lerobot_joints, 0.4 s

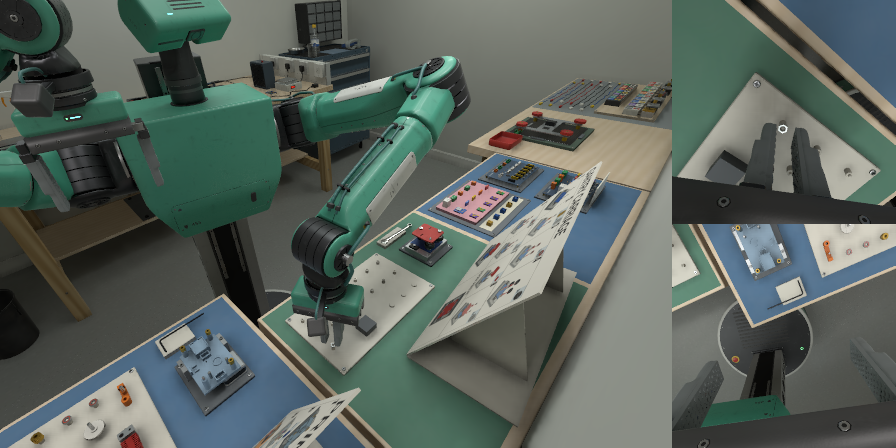R joints 125 46 -79 122 -49 106 -96, 363 -179 341, 0 0 -100, 0 -100 0, 110. L joints 111 21 -118 102 106 -67 25, 553 52 44, 0 0 -100, -75 -67 0, 14. Torso joints 556. Camera 891 -115 556, -71 40 -58, 52 85 -5
{"right_j1.pos": 125.5, "right_j2.pos": 46.4, "right_j3.pos": -79.3, "right_j4.pos": 121.6, "right_j5.pos": -48.7, "right_j6.pos": 105.8, "right_j7.pos": -96.4, "right_grip.pos": 100, "left_j1.pos": 110.6, "left_j2.pos": 21.0, "left_j3.pos": -117.7, "left_j4.pos": 101.8, "left_j5.pos": 105.8, "left_j6.pos": -67.3, "left_j7.pos": 24.8, "left_grip.pos": 13, "t1.pos": 556.4}

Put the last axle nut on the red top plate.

{"right_j1.pos": 125.5, "right_j2.pos": 46.4, "right_j3.pos": -79.3, "right_j4.pos": 121.6, "right_j5.pos": -48.7, "right_j6.pos": 105.8, "right_j7.pos": -96.4, "right_grip.pos": 100, "left_j1.pos": 110.3, "left_j2.pos": 21.2, "left_j3.pos": -117.6, "left_j4.pos": 101.9, "left_j5.pos": 105.8, "left_j6.pos": -66.9, "left_j7.pos": 25.5, "left_grip.pos": 13, "t1.pos": 556.5}
